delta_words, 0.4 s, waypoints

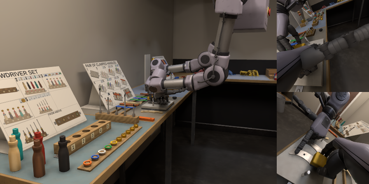R 97 299 1467, -1 100 0, -37 0 -93, 33, tips 12 21 124, 22 69 125, 5 70 125, -12 43 56, -28 40 51. L 170 339 1346, 26 96 -8, 0 -9 -100, 77, tips 122 -1 32, 31 -146 93, 5 -41 64, -11 -38 59, -27 -36 55. Base. Camera 1196, 0 18 98, 100 0 0

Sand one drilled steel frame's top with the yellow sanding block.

R right 4 down 7 near 2 tipaway 0 close 15t507540485i498480494m500481493r500500500l500500500 L right 3 down 7 near 5 tipnear 3 close 15t500500500i499511512m500500500r500501500l500501501 B500500500
